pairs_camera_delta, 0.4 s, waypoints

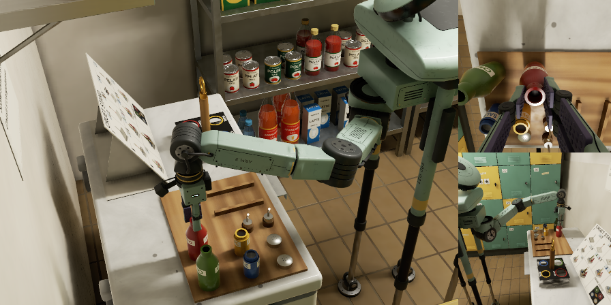R -85 167 1432, 4 77 64, -30 -60 74, 25. Camera 1181, -4 -77 -64

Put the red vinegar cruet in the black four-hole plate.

position x=-2 y=-38 z=-5 rotation rx=+0.0 ry=+0.0 rz=+0.0 grip=-11
